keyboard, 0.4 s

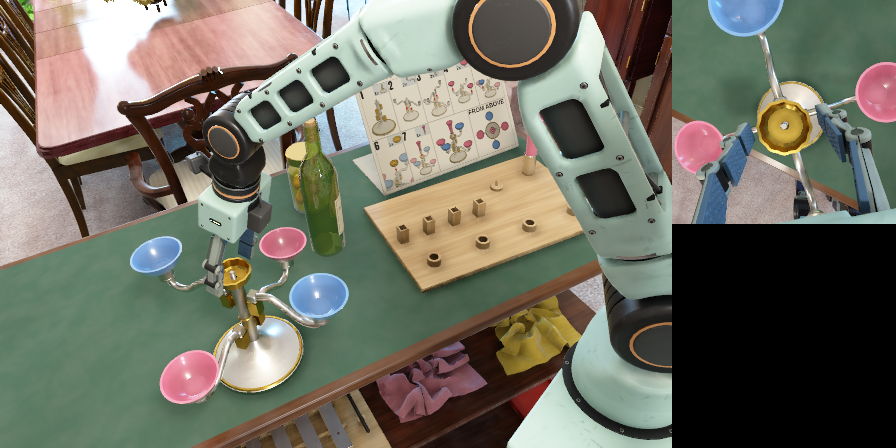R -229 581 599, -28 95 13, 43 0 90, 77. Base. Camera 819, -7 65 76, 99 10 0

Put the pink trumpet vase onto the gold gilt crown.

> d57 r16 w44 e6 l1 z3
